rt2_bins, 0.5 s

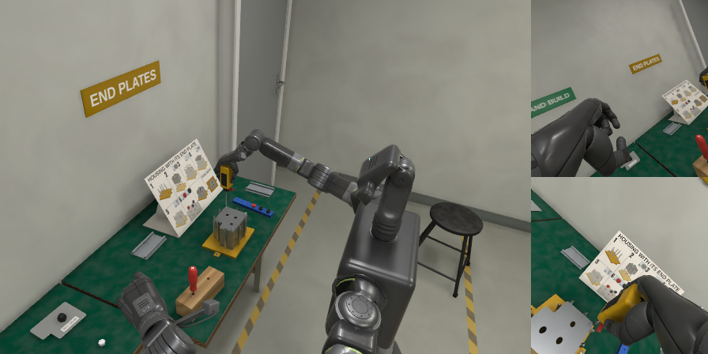R 629 -403 274, 1 1 -100, 99 13 2, 34, tips 23 23 124, 19 73 125, 3 71 125, -12 65 121, -28 68 109. L 451 341 447, 44 -49 -75, -75 27 -61, 7, tips 18 -31 106, 18 -63 108, 6 -44 74, -10 -40 66, -21 -39 60. Base. Camera 39 782 1138, 28 -79 -54, -93 -37 7

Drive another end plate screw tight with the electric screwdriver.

0 108 128 145 128 128 105 203 125 129 128 128 128 128 128 128 128 128 128 128 128 128 128 128 128 128 128 128 128 236 128 128 128 128 128 128 128 128 128 128 128 128 128 128 128 128 128 128
